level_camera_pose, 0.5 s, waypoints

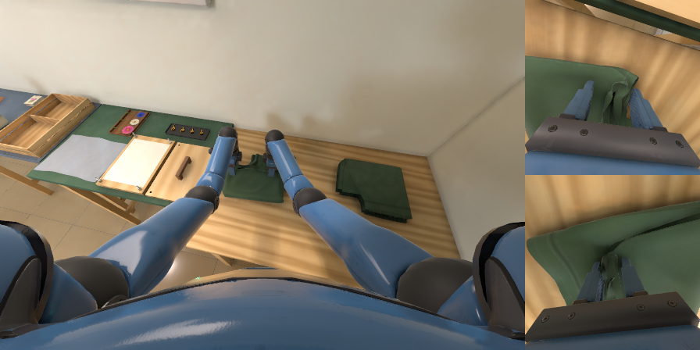R 47 775 519, -1 100 -4, -13 -4 -99, 31. L -144 775 539, -1 100 -3, 13 4 99, 59. Base. Head 0 57. Camera 1623, 0 84 54, 100 0 0
R512694380499600496487496401031 L464694385499600497513504599059 B500500500 E500500

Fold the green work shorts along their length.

R512692384503597524487524404077 L464692388503597524512476596077
